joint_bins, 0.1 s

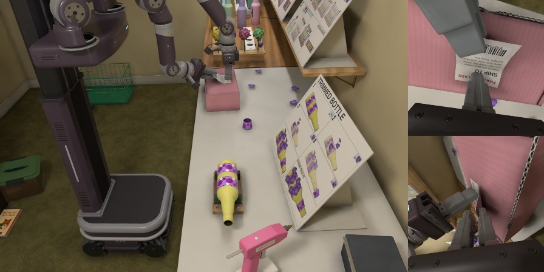R joints -35 59 53 67 -3 -65 -75, 476 113 123, 72 56 -41, -47 -4 -88, 14. L joints -6 64 32 48 2 36 9, 545 138 95, 0 -2 -100, -8 100 -2, 0. Torso joints 833. Base. Camera 554 -1280 777, -8 81 -57, 100 6 -5

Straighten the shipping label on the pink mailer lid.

130 120 134 137 126 121 127 147 128 128 128 128 128 128 128 0 128 128 128 128
